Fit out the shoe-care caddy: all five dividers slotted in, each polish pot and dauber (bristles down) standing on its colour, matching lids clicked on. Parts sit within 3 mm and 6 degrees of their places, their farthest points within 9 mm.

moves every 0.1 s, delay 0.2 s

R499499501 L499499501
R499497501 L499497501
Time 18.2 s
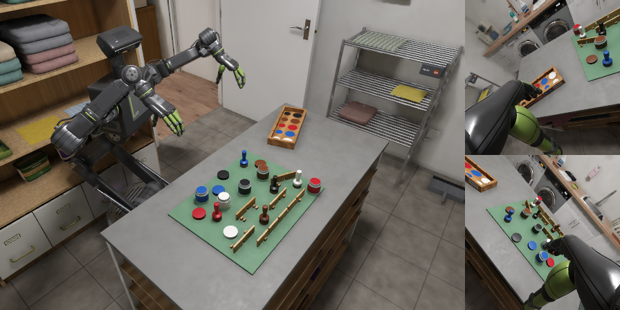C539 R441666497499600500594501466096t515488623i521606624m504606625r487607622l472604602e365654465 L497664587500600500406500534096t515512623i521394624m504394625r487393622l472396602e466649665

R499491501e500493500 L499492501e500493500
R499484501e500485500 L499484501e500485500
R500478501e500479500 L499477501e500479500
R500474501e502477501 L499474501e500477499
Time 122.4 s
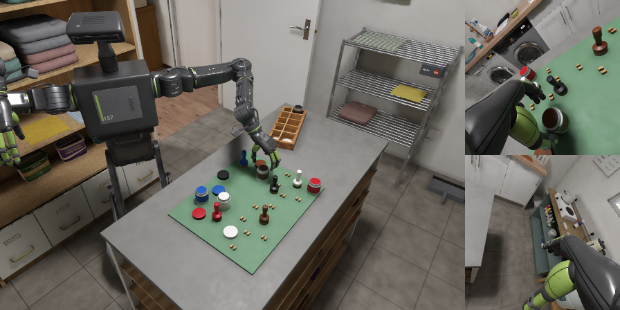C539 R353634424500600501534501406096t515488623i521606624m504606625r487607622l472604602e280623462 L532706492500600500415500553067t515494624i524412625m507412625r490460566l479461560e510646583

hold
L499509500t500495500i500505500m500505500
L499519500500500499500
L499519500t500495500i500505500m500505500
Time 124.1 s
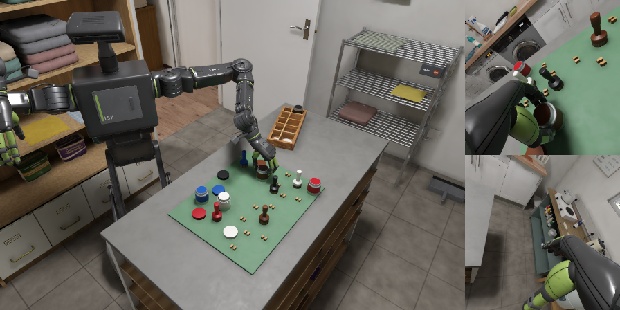C539 R353634424500600501534501406096t515488623i521606624m504606625r487607622l472604602e280623462 L533714493501600500415501553043t515483624i523425625m506425625r490460563l479461558e511646581

L505465516500498500500r500500497l500500498e493501518
L511469528500497500500e488502527
L516477539500496500500i497518496r500499497l500499498e483501532
L520486545500495500500e479500534
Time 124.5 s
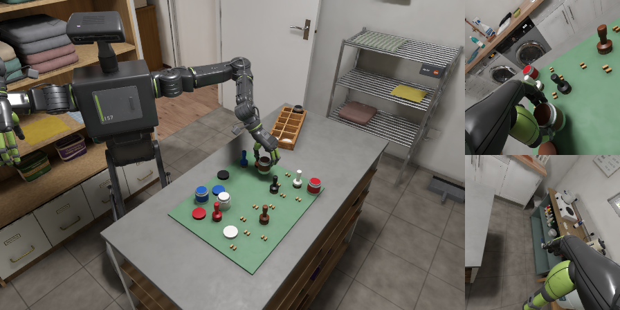C539 R353634423500600501534501406096t515488623i521606624m504606625r487607622l472604602e280623462 L534703496501600500414501552043t515483624i525425625m506425625r490460560l479461555e509646586

L521494546500495500500e477501532
L521497547500495500500r499499499l500499498e477502529
L521498546500495500500
L521499547500495500500
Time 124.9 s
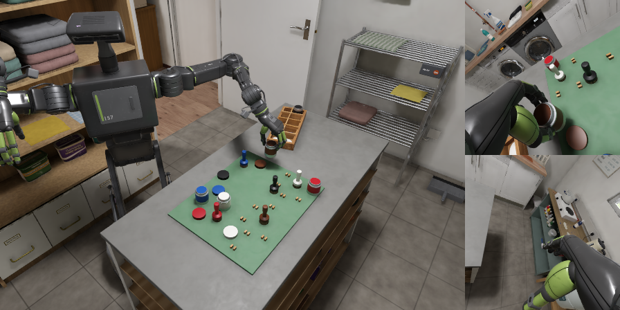C539 R353634424500600501534501406096t515488623i521606624m504606625r487607622l472604602e280623462 L543696514501600500411501546043t515483624i524425625m506426625r491459558l479460553e500646600

L521499547501495500500r500499499l500499499
L520498546501495500500
L521498546500495499500e482503514
L521498546500495499500e484503513
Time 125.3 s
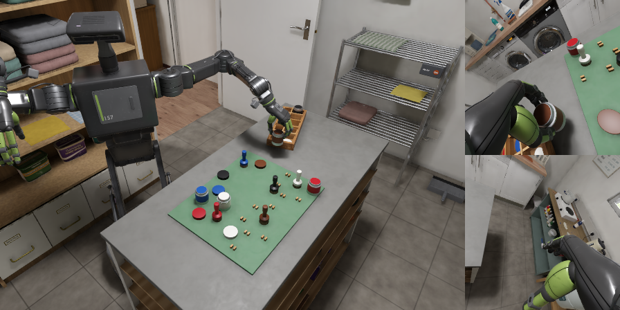C539 R353634424500600501534501406096t515488623i521606624m504606625r487607622l472604602e280623462 L553697534500600500408500539043t515483624i524425625m506426625r490458557l478459551e491646611

L521498546500495500500e487501510
L520498546500495500500e490502507
L521499546500494500500
L521499546500494499500
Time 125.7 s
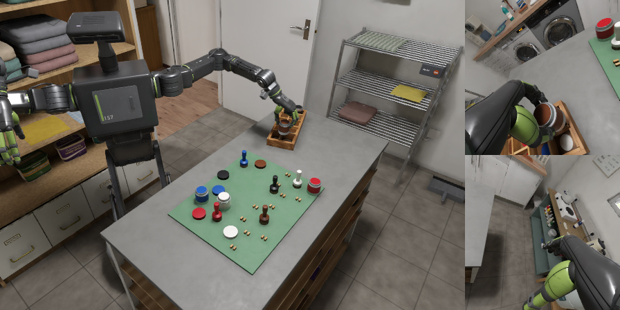C539 R353634424500600501534501406096t515488623i521606624m504606625r487607622l472604602e280623462 L562696555500600500405500532043t515483624i524425625m506426625r490458556l478458551e484646616

L521499545501495499500
L520500546501495500500
L520501545500495500500
L519503541500495500500
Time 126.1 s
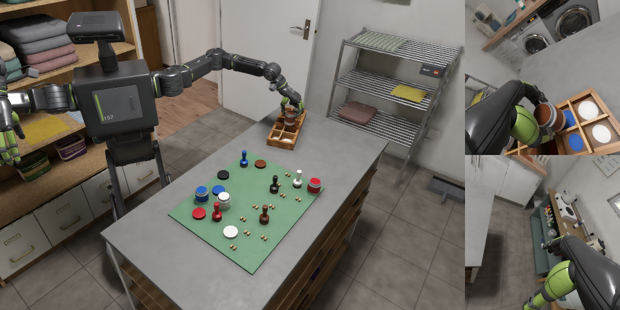C539 R353634424500600501534501406096t515488623i521606624m504606625r487607622l472604602e280623462 L572697575501600500403501524043t515483624i524425625m506426625r490458556l478458551e481647618

L516505536501496499500
L512507527501497499500
L508507518
L504505509500499500500
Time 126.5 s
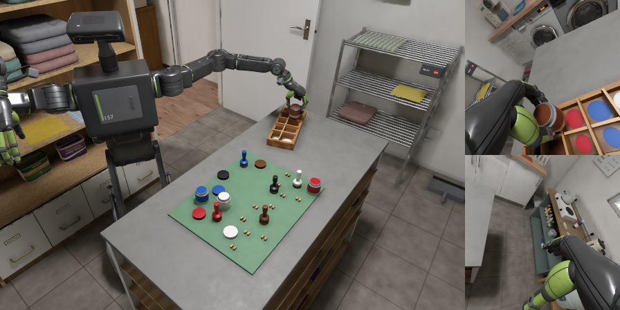C539 R353634424500600501534501406096t515488623i521606624m504606625r487607622l472604602e280623462 L581699593500600500402500518043t515483624i524425625m506426625r490458556l478458551e483649617

L501503503500499500500
L500501500
hold
hold
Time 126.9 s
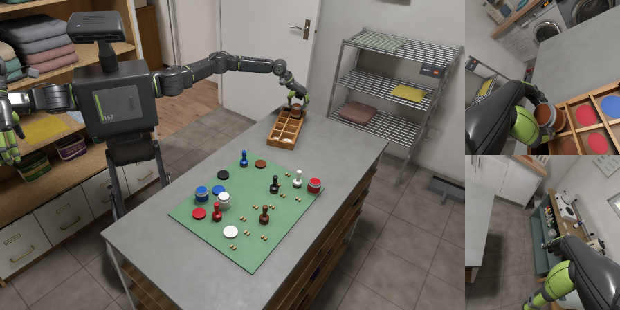C539 R353634424500600501534501406096t515488623i521606624m504606625r487607622l472604602e280623462 L583702599500600500401500516043t515483624i524425625m506426625r490458556l478458551e484651616

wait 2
L499498498
L499498497
hold
L499498499
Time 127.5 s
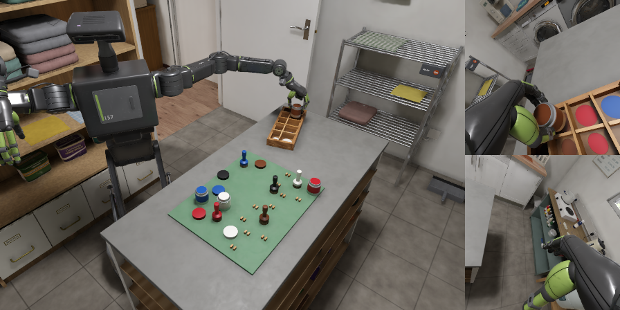C539 R353634424500600501534501406096t515488623i521606624m504606625r487607622l472604602e280623462 L583702599501600500401501515043t515483624i524425625m506426625r490458556l478458551e484651616

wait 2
L499501501499500499500
L499505503498500498500
L499512502
L499517500
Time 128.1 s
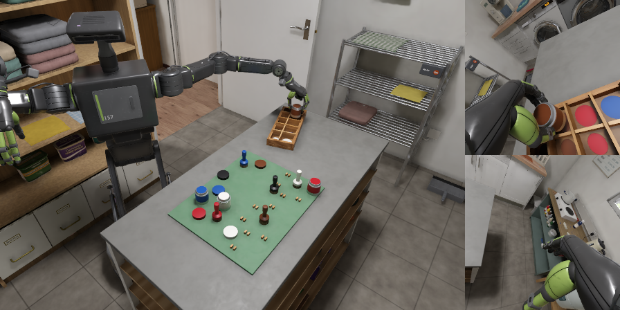C539 R353634424500600501534501406096t515488623i521606624m504606625r487607622l472604602e280623462 L583703599501600499401502515043t515483624i524425625m506426625r490458556l478458551e484651616

L499516499
L499512499
L500508499
L499505499
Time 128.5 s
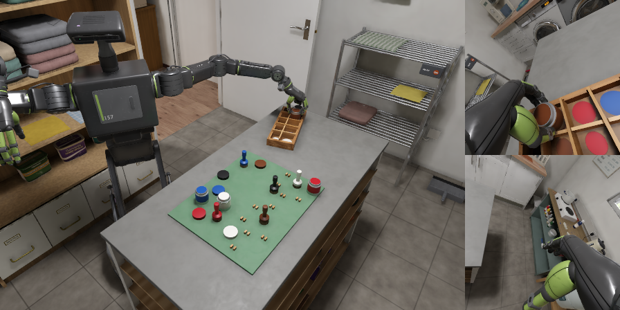C539 R353634424500600501534501406096t515488623i521606624m504606625r487607622l472604602e280623462 L583710599502600498401502515043t515483624i524425625m506426625r490458556l478458551e484654616

hold
L499499499
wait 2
Lt501482497i498510499m500509498
Lt499500500i500501500m500501500
Lt500502500i500498500m500498500
L499499499t500504500i500496500m500496500
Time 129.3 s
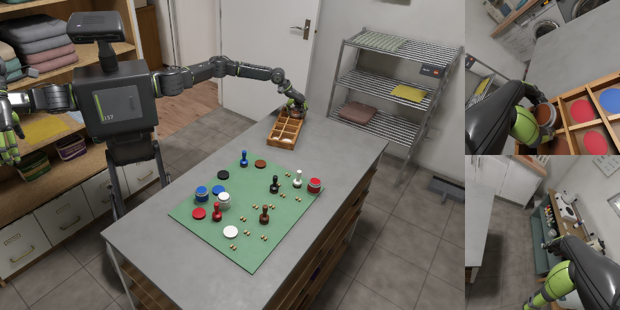C539 R353634424500600501534501406096t515488623i521606624m504606625r487607622l472604602e280623462 L583712599502600498401503515043t515483624i524425626m506425625r490458556l478458551e484656616

Lt500509500i500489500m500489500r500501502l500501501
Lt500512500i500487500m500487500r500503503l501503503
Lt500508500i500492500m500491500r500501506l500501504
Lt500502500m500497500r500501504l500501503
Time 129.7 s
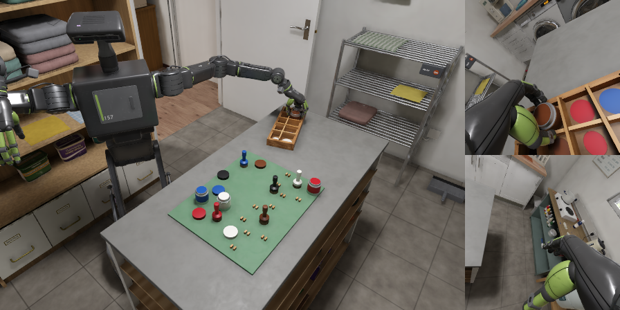C539 R353634424500600501534501406096t515488623i521606624m504606625r487607622l472604602e280623462 L583712599502600498401503515058t515490625i524417626m506418626r490458557l478459551e484656616

Lr500500503l500501506
Lr500500502
L499498499t500499500r500500502
L499497500r500500502
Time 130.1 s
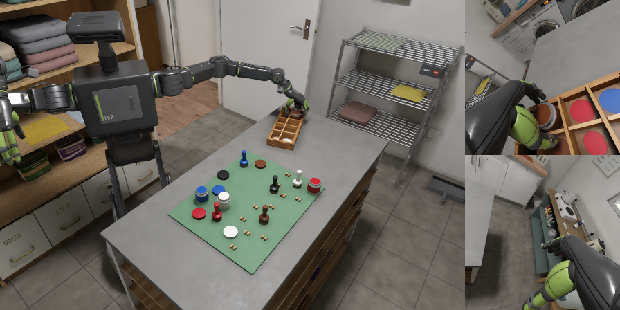C539 R353634424500600501534501406096t515488623i521606624m504606625r487607622l472604602e280623462 L583712599502600498401503515068t515495625i524412626m506412626r490460562l478461557e484656616

L499493500r500500502l501500501
L500487499r500500502
L500478495r500500502
L499469488e500490501
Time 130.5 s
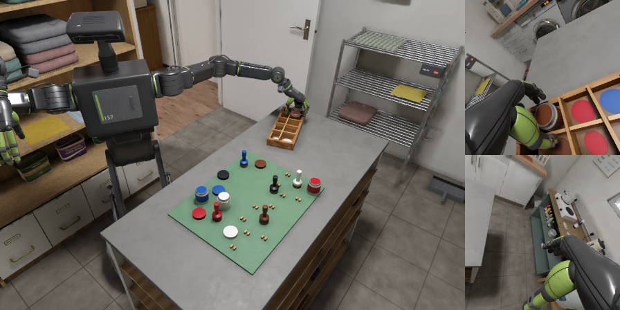C539 R353634424500600501534501406096t515488623i521606624m504606625r487607622l472604602e280623462 L583711600502600498401503515068t515494625i524412626m506412626r490460564l479461559e484655616

L499468476e503490499
L499476461
L500486450
L500494447
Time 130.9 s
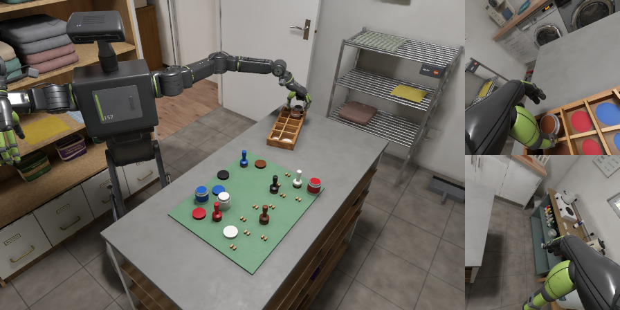C539 R353634424500600501534501406096t515488623i521606624m504606625r487607622l472604602e280623462 L583699592502600498401503515067t515494625i524412626m506412626r490460566l479461560e484651616

L499497447500500501500
L499498448
L499499448
L499499447
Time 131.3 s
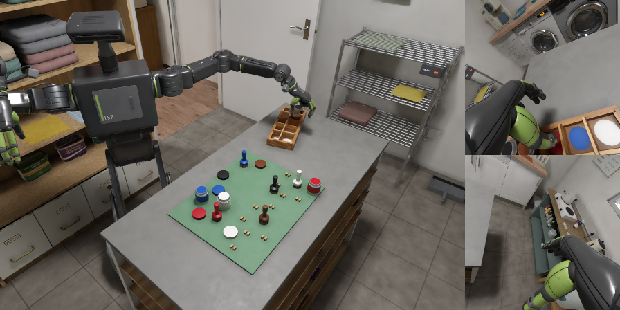C539 R353634424500600501534501406096t515488623i521606624m504606625r487607622l472604602e280623462 L583697570501600498401502515067t515494625i524412626m506412626r490460566l479461560e490647612

L498499447e520500479
L498498448e522502476
L499498448e521501472
L499498447500499500500e521499470
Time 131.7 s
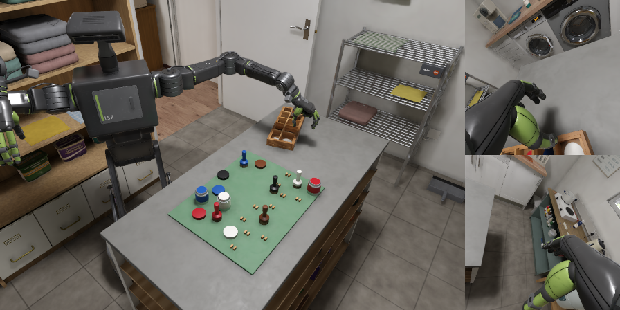C539 R353634424500600501534501406096t515488623i521606624m504606625r487607622l472604602e280623462 L582697547501600498401501515067t515494625i524412626m506412626r490460566l479461560e498646603

L499499448e520500467
L499499448501500500500
L499499449
L498498448500500500500
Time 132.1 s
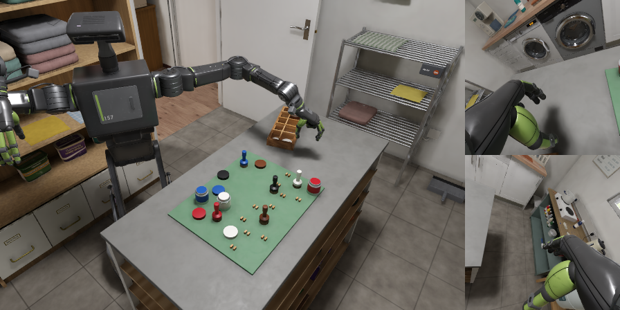C539 R353634424500600501534501406096t515488623i521606624m504606625r487607622l472604602e280623462 L582697524501600499401501514067t515494625i524412626m506412626r490460566l479461560e507646590

L498498448
L498498449500500500500
L498499449
L499500449e507500452
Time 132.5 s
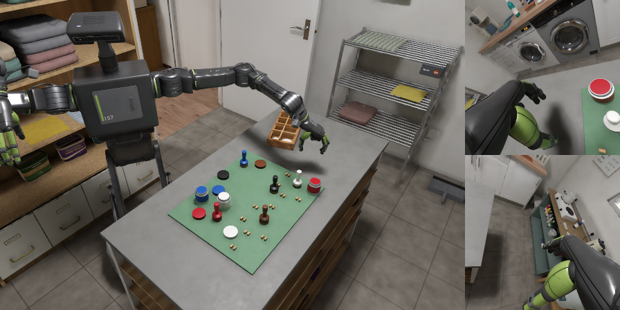C539 R353634424500600501534501406096t515488623i521606624m504606625r487607622l472604602e280623462 L582697501500600499401500514067t515494625i524412626m506412626r490460566l479461560e514646573

L499503452e504499453
L498507457
L498512469
L499515484
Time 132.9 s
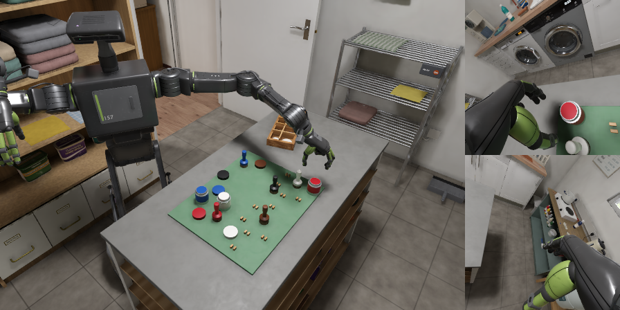C539 R353634423500600501534501406096t515488623i521606624m504606625r487607622l472604602e280622462 L582698479500600500401500514067t515494625i524412626m506412626r490460566l479461560e517646552

L499514495
L499509499500500500500
L499503501
hold
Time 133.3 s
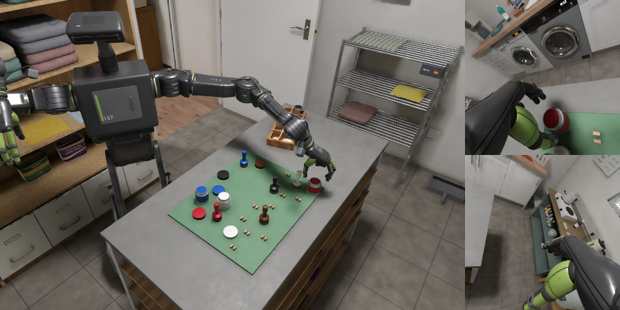C539 R353634424500600501534501406096t515488623i521606624m504606625r487607622l472604602e279623462 L581705472500600500401500514067t515494625i524412626m506412626r490460566l479461560e516649542

hold
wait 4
L499498502
hold
hold
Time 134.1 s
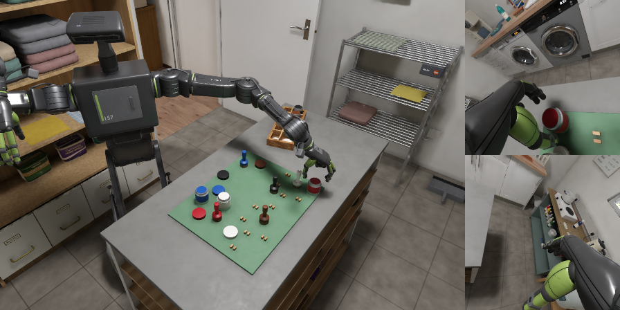C539 R353634424500600501534501406096t515488623i521606624m504606625r487607622l472604602e279623462 L581706472500600500401500514067t515494625i524412626m506412626r490460566l479461560e516649542

hold
L499508501t500496500i499504500m501505500
L498517501500499500500
L498518500t500496500i500504500m500505500
L499513500t500496500i500504500m500505500
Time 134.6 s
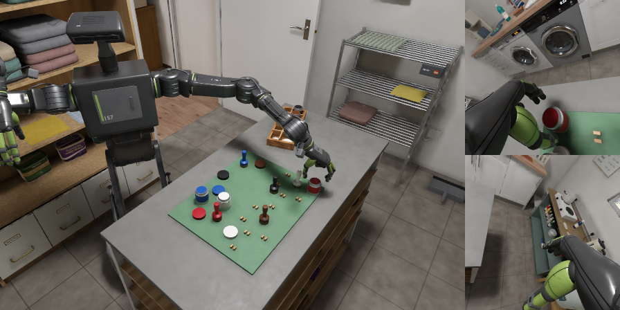C539 R353634424500600501534501406096t515488623i521606624m504606625r487607622l472604602e279623462 L581707473500600500401500514066t515494625i524412626m506413626r490460566l479461560e516650542

L499506501t500496500i500504500m500505500
Lt500496500i500505500m500505500
Lt500496500i500505500m500506500
Lt500496500i500505500m500506500
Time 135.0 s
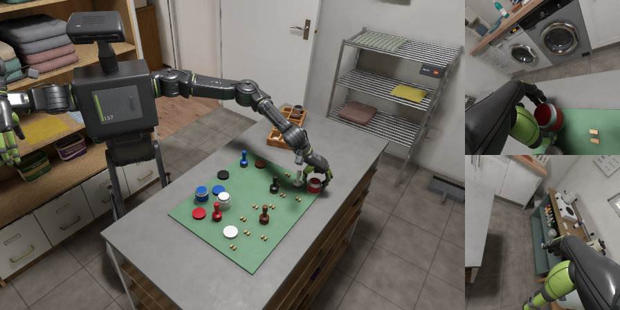C539 R353634423500600501534501406096t515488623i521606624m504606625r487607622l472604602e280623462 L581713473500600500401500514055t515489625i524418626m506420626r490460566l479461560e516652541

Lt500496500i500505500m500501500
Lt500501500i500506500
Lt500499500i500501500m500502499
Lt501486498i499506499m500509498r500500499l500499499
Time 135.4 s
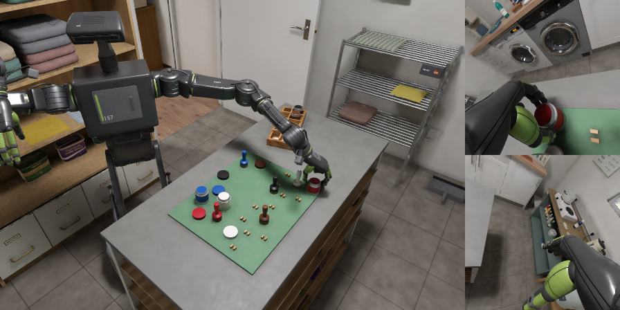C539 R353634424500600501534501406096t515488623i521606624m504606625r487607622l472604602e279623462 L581713473500600500401500514047t515486625i524423626m506424626r490460566l479461560e516652541

L499497500t502472494i499512497m499514496r500500497l500500497
L499489500t503464490i498517496m499517494l501500497
L499479502r500500497l501500497
L498469509t503465490i498518496m500519494r500500497l501499497
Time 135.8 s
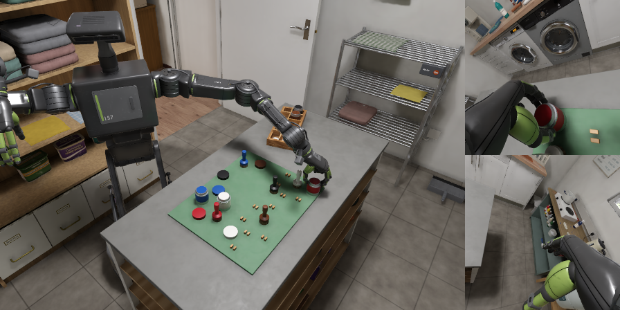C539 R353634424500600501534501406096t515488623i521606624m504606625r487607622l472604602e279623462 L581713473500600500401500514044t515484624i524425625m506426625r490460564l479461558e516652541

L497464519r500500497
L497468533r500500497l500500498
L497477546r500500497l500500498
L497487553
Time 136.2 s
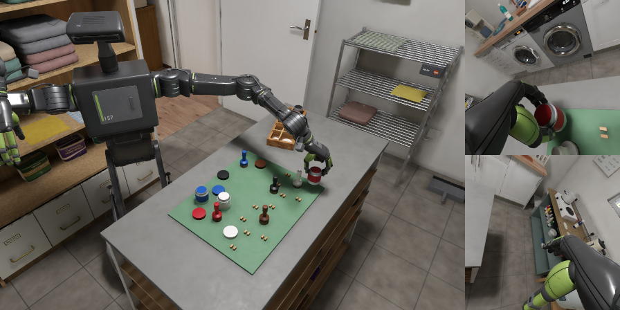C539 R353634423500600501534501406096t515488623i521606624m504606625r487607622l472604602e279623462 L581700478500600500401500513043t515484624i524426625m506426625r490460561l479460555e516648547

L497494554500501500500
L497498554r500499498l500499498
L497498553
Re500500500 L497498553e484501543
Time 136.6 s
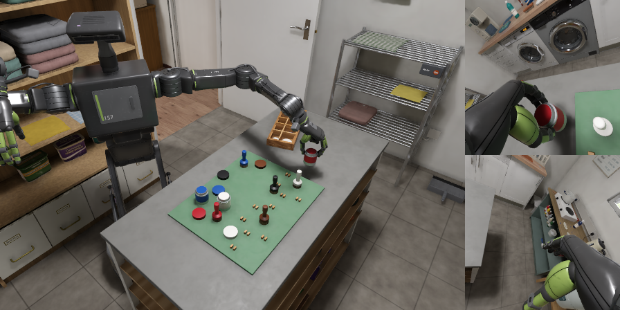C539 R353634424500600501534501406096t515488623i521606624m504606625r487607622l472604602e279623462 L580696501501600500401501514043t515484624i524426625m506426625r491460558l479460553e515646568

L496498554r499499499l500499499
L496499554
L497498555
L497498555500501500500r500498500
